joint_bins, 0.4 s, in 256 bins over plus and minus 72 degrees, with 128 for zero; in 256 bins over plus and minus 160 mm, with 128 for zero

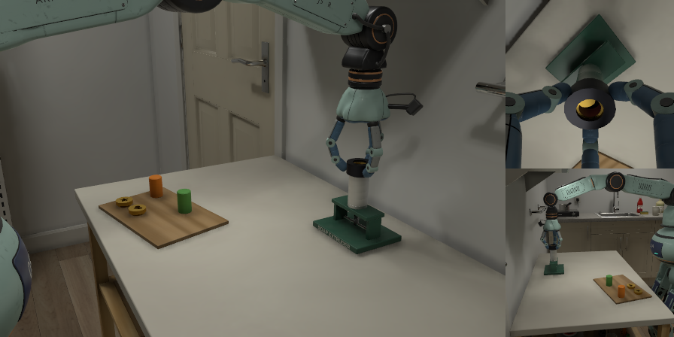R joints 1 69 37 0 70 164, 700 -12 146, 0 0 -100, -96 -26 0, 43, tips 0 -29 146, 26 15 146, -25 15 146. Torso joints 319. Base. Camera 64 -688 454, 48 81 -33, 86 -51 -1

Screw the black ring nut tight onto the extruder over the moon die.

128 128 128 128 128 133 51 128 128 128 128 128 128 128 128 128 128 128 128 128
